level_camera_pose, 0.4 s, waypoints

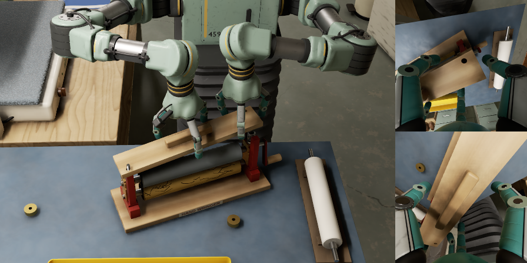R -19 957 1009, 8 100 4, -41 0 91, 123, tips 0 -70 147, 60 35 147, -60 35 146. L 119 944 1053, 8 100 3, 91 -9 40, 89, tips 0 53 147, 45 -26 147, -45 -26 147. Base. Camera 1148, 0 68 73, 100 -1 0
R495739502508600504459500591123t500500500i500500500m500500500 L530736513508600503591491540089t500500500i500500500m500500500 B500500500

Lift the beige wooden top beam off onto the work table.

R495739502508600504459500591108t500506500i493495500m509495500 L530736513508600503591491540074t500491500i493504500m507504500
